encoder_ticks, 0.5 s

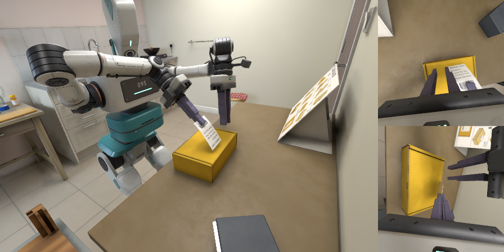R joints 125 24 -103 120 -107 75 3, 499 -35 166, 70 9 -71, 70 9 71, 0. L joints 95 19 -68 77 -93 100 66, 548 53 147, 16 -19 -97, 11 -97 21, 27. Torso joints 218. Camera 849 -502 451, -59 67 -45, 78 63 -7
3465,2327,880,3409,825,2906,2080,0,3131,2266,1269,2925,993,3182,2795,27,218

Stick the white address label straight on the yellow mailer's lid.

3428,2321,851,3465,757,2910,2156,0,3147,2133,1209,2820,956,3196,2808,27,218
